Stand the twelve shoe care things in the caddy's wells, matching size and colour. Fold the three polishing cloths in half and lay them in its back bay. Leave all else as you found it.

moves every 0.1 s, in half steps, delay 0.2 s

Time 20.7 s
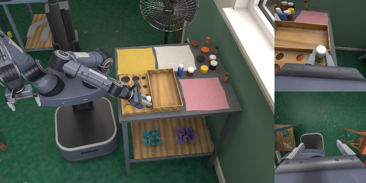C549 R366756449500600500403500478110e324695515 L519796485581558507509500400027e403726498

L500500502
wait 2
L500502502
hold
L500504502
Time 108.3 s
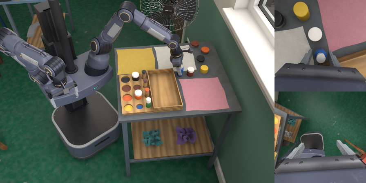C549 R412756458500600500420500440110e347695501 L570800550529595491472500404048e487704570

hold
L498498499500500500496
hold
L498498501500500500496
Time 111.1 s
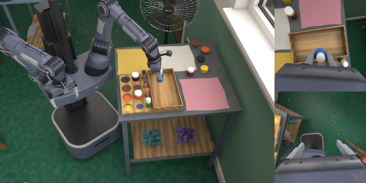C549 R412756458499600500420500440110e347695501 L532774512530595497487500401034e463694568

L432500428500492500500
L432500428498492499500
L433504430498492499500
L440520436500494500500
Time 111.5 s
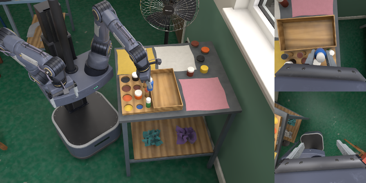C549 R412756458500600500420500440110e347695501 L517774496530595499494501400034e456695559

L451540448500494500500
L471560471e481520457
L488568490e491518466
L499560502e499514477
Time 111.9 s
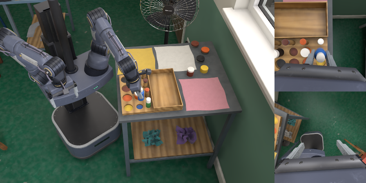C549 R412756458500600500420500440110e347695501 L505780484530595500499501400034e449699548

L501540504
L499520504
L499506502
hold
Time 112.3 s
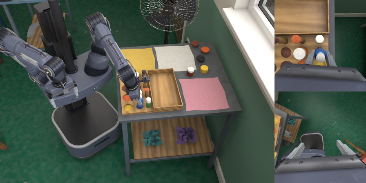C549 R412756458500600500420500440110e347695502 L505792483530595500499500400034e448702543

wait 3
L501498502
hold
L501498502
hold
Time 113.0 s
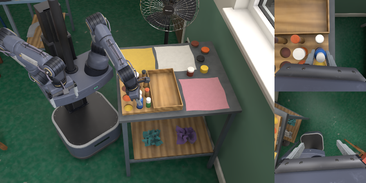C549 R412756458500600500420500440110e347695502 L505792483530595500499500400034e448702542

hold
L499500504
L499502504
L499504502
L498506501
L498506501
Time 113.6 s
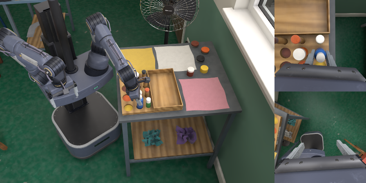C549 R412756458500600500420500440110e347695502 L505793483530595500499500400034e448702543

L498504501
hold
hold
hold
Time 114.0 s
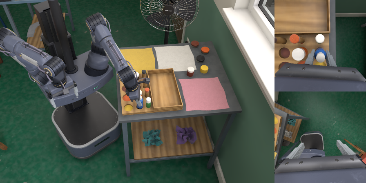C549 R412756458500600500420500440110e347695502 L505794483530595500499500400034e448702542

L499500504
L499502504
L499504502
L499508502500502500500
L499508502
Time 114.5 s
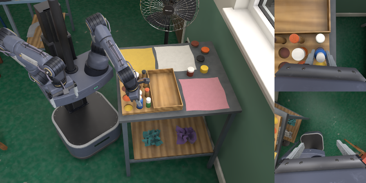C549 R412756458500600500420500440110e347695502 L504795484530595500499500400034e448702542

L501506502
L499506502
L499504502
hold
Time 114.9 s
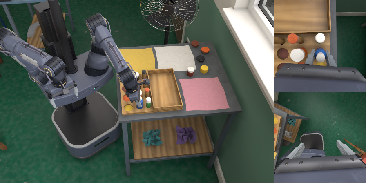C549 R412756458500600500420500440110e347695502 L505797484530595500498500400034e448703541

hold
L499498502500500500514
hold
hold
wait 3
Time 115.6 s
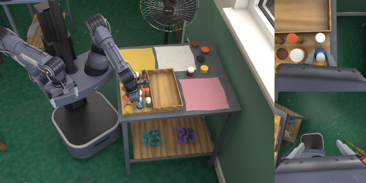C549 R412756458500600500420500440110e347695502 L505797484530595500498500400034e448703541

hold
hold
L499482502499500502513
L498460501
L495436503
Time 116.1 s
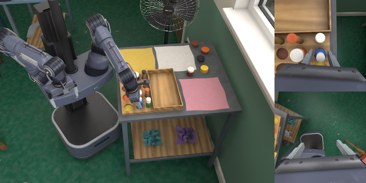C549 R412756458500600500420500440110e347695502 L504797484530595500498500400048e448703541

L496420505
L508416517
L522426532500502500500
L542452550500504500500
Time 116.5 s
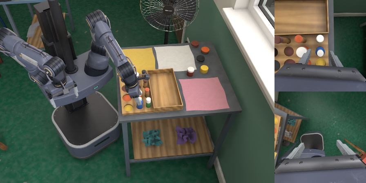C549 R412756458500600500420500440110e347695502 L504782484529596499498500400061e449699549

L558478565500506500500
L568494574500506500500
L566498572500506500500
L564496571501506498500
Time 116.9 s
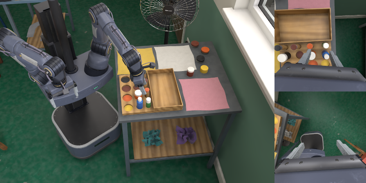C549 R412756458500600500420500440110e347695501 L514774495529596498494500400061e455695559

L566496572501506498500
L566498574500506500500
L564500571500506500500
L564500571500506500500
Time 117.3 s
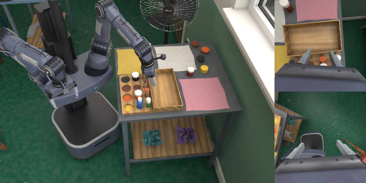C549 R412756458500600500420500440110e347695501 L527774508530596497490500400061e460694566

L564500571500506500500
L564502571500506500500
L564502571500506500500
L564504571500506500500
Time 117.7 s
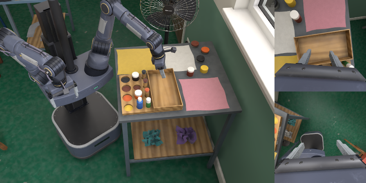C549 R412756458500600500420500440110e347695501 L541774523529596496486500401061e466694573

L564504571501506498500
L564506571501506498500
L565506569498506499500
L567512564498506499500
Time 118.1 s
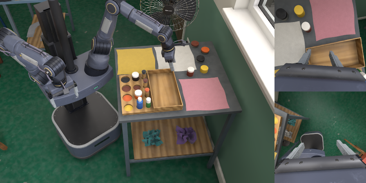C549 R412756458500600500420500440110e347695501 L556775538528596495481500402061e473696576

L571520557500506500500e550526479
L566532532
L556540508
L542534498
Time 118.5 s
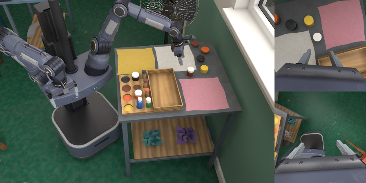C549 R412756458500600500420500440110e347695501 L573779552528596493476499403061e485702572

L528524496
L513512498
hold
hold
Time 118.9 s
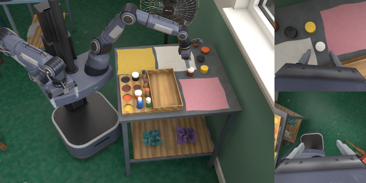C549 R412756458500600500420500440110e347695502 L581786552527596493476499403061e491707569

hold
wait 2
L496498499
hold
hold
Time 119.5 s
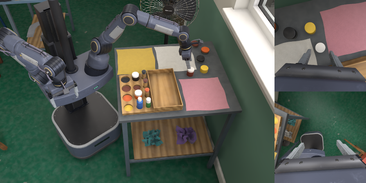C549 R412756458499600500420500440110e347695502 L582786552528596493476499403061e491707568

hold
L500508500
L504520499
L508534500501500498500
L511542499
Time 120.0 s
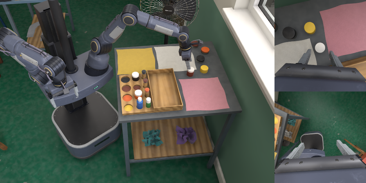C549 R412756458500600500420500440110e347695501 L582788551528596493476500403061e491707568

L511546497
L511540499
L508532500500502500500
L504522499
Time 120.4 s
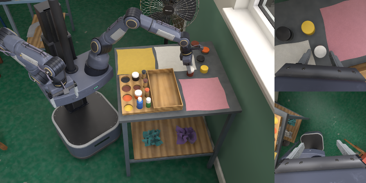C549 R412756458500600500420500440110e347695501 L585798551529596493476500403061e496712565

L500510500
hold
hold
hold
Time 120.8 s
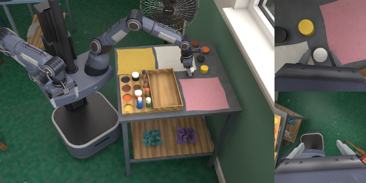C549 R412756458500600500420500440110e347695502 L586801551528596493475500403061e498713565

L500498500501500498496
hold
hold
hold
L498498501500500500496
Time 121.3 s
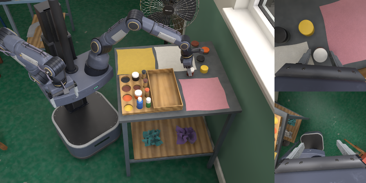C549 R412756458499600500420500440110e347695502 L586801551529595493475500403061e498713565

hold
L498498501500500500496
hold
L498496501500500500496
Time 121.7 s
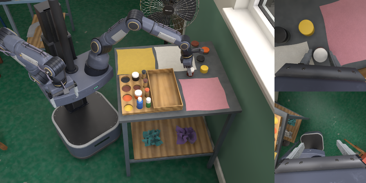C549 R412756458499600500420500440110e347695502 L586801551529595493475500403049e498713565

hold
L498498499498500499496
hold
L498498501500500500496
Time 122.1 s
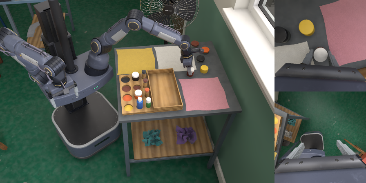C549 R412756458499600500420500440110e347695502 L586801551529595493475500403043e498713565

hold
L498498501500500500496
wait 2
L494480500
L489460503
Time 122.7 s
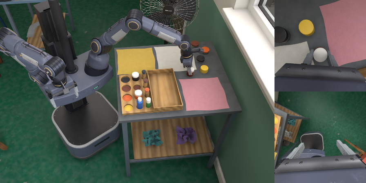C549 R412756458499600500420500440110e347695502 L586801551529595493475500403042e498713565

L482434503
L472422502
L454422493500496500500
L436434483500492500500
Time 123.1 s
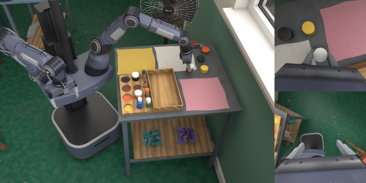C549 R412756458499600500420500440110e347695502 L583792551529595493475500403042e494710567

L423454473500492500500
L414468466500490500500
L413478464500490500500e439470515
L411480463499490502500
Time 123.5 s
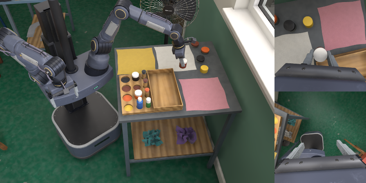C549 R412756458499600500420500440110e347695501 L567779546530595494482500402042e478698573

L408482464501490502500
L408484464500490500500
L411490463500490500500
L409492463499488502500
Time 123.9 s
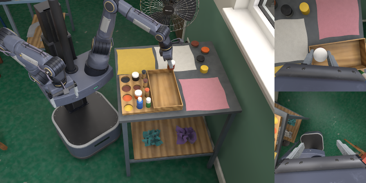C549 R412756458499600500420500440110e347695501 L550776539530595497488500401042e469694578

L409494462499488502500
L410498465500490500500
L406500464500490500500
L409500463500488500500e477496501
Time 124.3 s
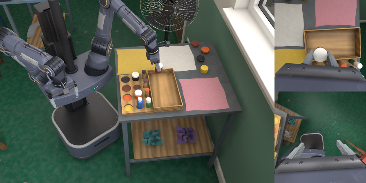C549 R412756458499600500420500440110e347695501 L530774532530595499496500400042e462692585

L411502463500488500500
L410506465499490502500
L423528471499492502500
L444550479500494500500
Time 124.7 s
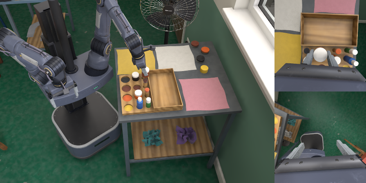C549 R412756458499600500420500440110e347695501 L511775524530595502505500400042e458691587

L468566488500496500500
L490568499
L499556502
L499540502
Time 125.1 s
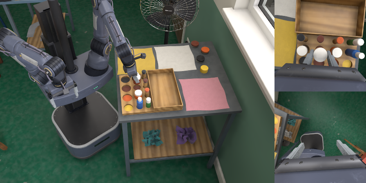C549 R412756458500600500420500440110e347695501 L500787520530595503509501400042e452691580

L499520502
L499504502
hold
hold
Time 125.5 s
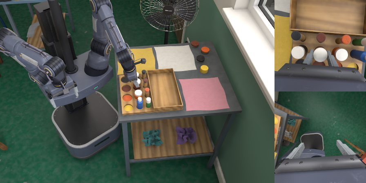C549 R412756458500600500420500440110e347695501 L501794520530595503509500400042e451691573

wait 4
L499500502
hold
hold
hold
L499500502
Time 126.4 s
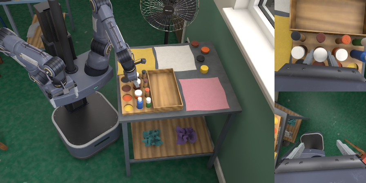C549 R412756458500600500420500440110e347695501 L501794520530595503509500400042e451691573

L501502502
L499506502
L499510502
L499510502
L499510502498500499500
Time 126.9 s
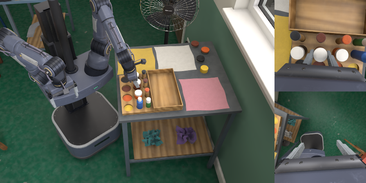C549 R412756458500600500420500440110e347695501 L501796520530595503509500400042e451691571

L499510502
L499508502
L498506501
L498504501
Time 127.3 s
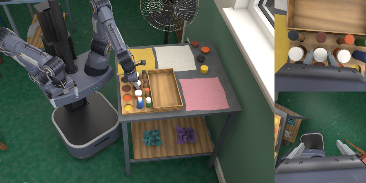C549 R412756458500600500420500440110e347695501 L501798520530595502509500400042e451692570

hold
hold
L499498502500500500512
hold
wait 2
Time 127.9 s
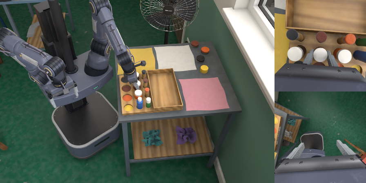C549 R412756458500600500420500440110e347695501 L501799520530595502509500400042e451692569

hold
hold
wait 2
L499480502500500500515
L498458501
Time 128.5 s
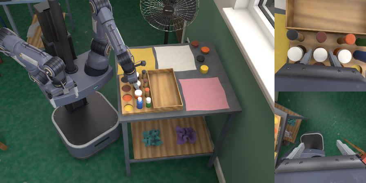C549 R412756458500600500420500440110e347695501 L501799520530595502509500400054e451692569

L496434501
L498416501
L514414510500502500500
L535424521
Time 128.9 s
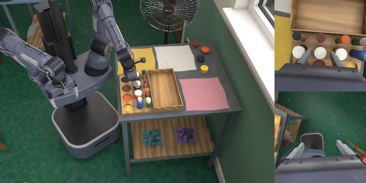C549 R412756458500600500420500440110e347695501 L500791520530595502508500400069e452691576

L564454531500504500500
L584480540500506500500
L591496544500506500500
L591496544501508498500
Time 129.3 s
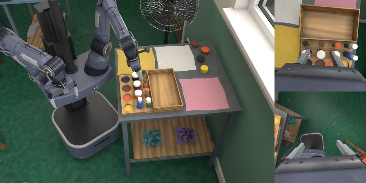C549 R412756458500600500420500440110e347695501 L508776524530595501506499400069e457691588

L591496544501508498500
L591496544500506500500
L592496542500506500500
L590498541501508498500
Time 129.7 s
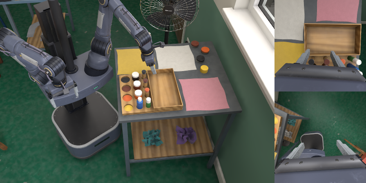C549 R412756458500600500420500440110e347695501 L531775534529596500500500400069e463692586

L589500543501508498500
L591500544500506500500
L590500541500506500500
L592502542501508498500
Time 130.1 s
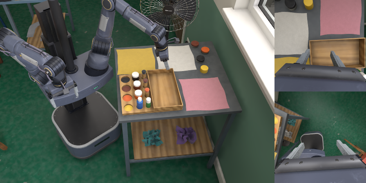C549 R412756458500600500420500440110e347695501 L549775541529596499496500400069e467694580

L591504544501508498500
L591504544500508500500
L591504544498506499500
L591506544499506498500
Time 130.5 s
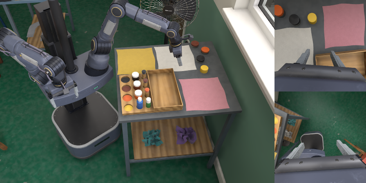C549 R412756458500600500420500440110e347695502 L569776550529596497491500400069e479699572

L591512539501506498500
L589522531501506498500
L578534517
L561540506
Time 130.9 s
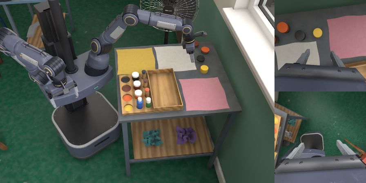C549 R412756458500600500420500440110e347695502 L589778558529596496486500401069e495710569

L544536499
L530528498500500500500
L513514498
L502502499
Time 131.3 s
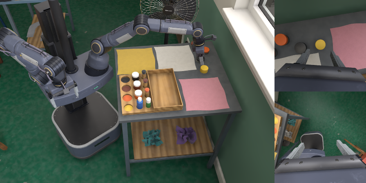C549 R412756458500600500420500440110e347695502 L603786560529596495484500401069e508724568

hold
hold
hold
hold
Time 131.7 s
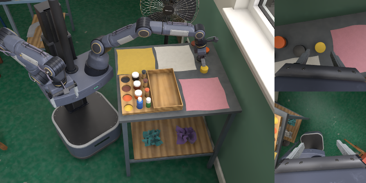C549 R412756458499600500420500440110e347695502 L606788559528596495484500401069e511727568

hold
L496496501
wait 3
L500504500
L502514499
